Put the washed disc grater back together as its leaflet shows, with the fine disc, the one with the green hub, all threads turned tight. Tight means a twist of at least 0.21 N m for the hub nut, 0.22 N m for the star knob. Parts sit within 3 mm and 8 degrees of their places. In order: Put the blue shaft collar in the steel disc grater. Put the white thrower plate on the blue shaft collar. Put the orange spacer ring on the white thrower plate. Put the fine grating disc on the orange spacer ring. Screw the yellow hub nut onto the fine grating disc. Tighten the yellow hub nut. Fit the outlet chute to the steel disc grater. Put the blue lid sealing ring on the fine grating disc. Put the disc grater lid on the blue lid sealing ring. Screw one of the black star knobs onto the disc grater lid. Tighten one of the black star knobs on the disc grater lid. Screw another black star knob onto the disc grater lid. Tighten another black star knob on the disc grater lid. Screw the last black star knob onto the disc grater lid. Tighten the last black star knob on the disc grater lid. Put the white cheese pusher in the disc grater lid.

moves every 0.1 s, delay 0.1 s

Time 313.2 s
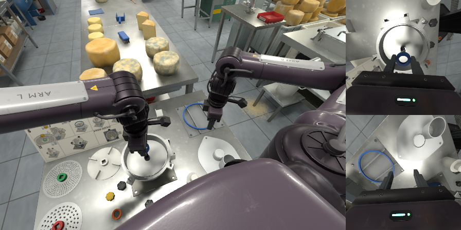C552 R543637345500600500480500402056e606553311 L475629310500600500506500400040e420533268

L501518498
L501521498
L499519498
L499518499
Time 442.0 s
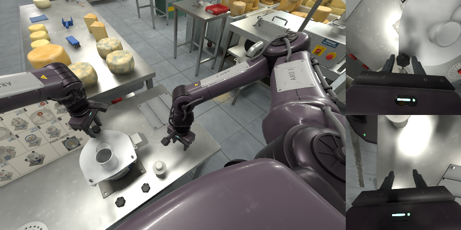C552 R510660328500600500422500563052e573552335 L422635333500600500492500400047e415531264

L500500498500445500500
L500499498500444500500
L500499499500444500500
L500499498500445500500
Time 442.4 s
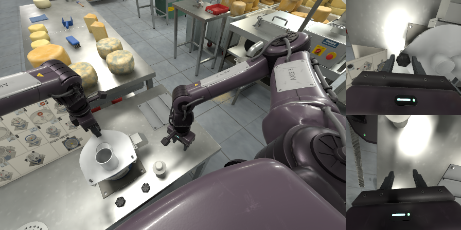C552 R511660328500600500422500563052e573552335 L422636333500600500576500435047e411539263

L500499498500445500500
L500499498500444500500
L500500498500444500500e501508502
L500500498500444500500e504501503
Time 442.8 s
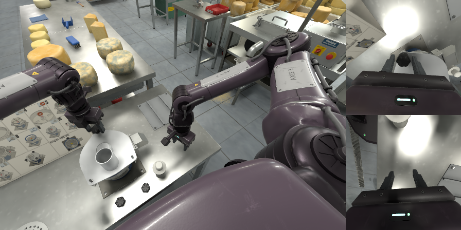C552 R511660328500600500422500563052e573552335 L422636333501600500599499513047e409544263

L500499498500445501500e503499502
L500499498500445501500e504501503
L500499498500444500500e502503502
L500499498500444500500e503501502
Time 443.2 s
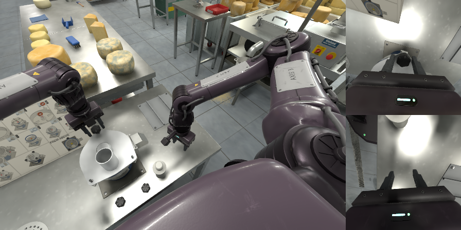C552 R510661328500600500422500563052e573552335 L422636333500600500556500583047e409543263

L500499498500444500500e503501502
L500500498500444500500e502504502
L500499499500444500500e502502502
L499500498500445500500e503500502
